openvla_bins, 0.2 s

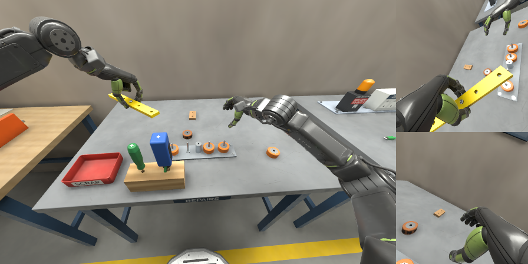R 128 -67 558, -32 44 84, -11 -90 43, 73, tips 15 3 125, 21 91 126, 4 91 126, -12 92 122, -27 91 108. L -237 -105 470, -5 73 68, -58 53 -62, 26, tips 16 -26 124, 24 -67 125, 7 -67 125, -10 -43 56, -22 -42 51. Base. Head -4 41. Camera 462, 0 -76 -65

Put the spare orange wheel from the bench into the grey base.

161 136 121 127 136 141 195 128 128 128 128 128 128 128 128 128 128 128 128 128 128 128 128 128 128 128 128 128 30 128 128 128 128 128 128 128 128 128 128 128 128 128 128 128 128 128 128 128 128
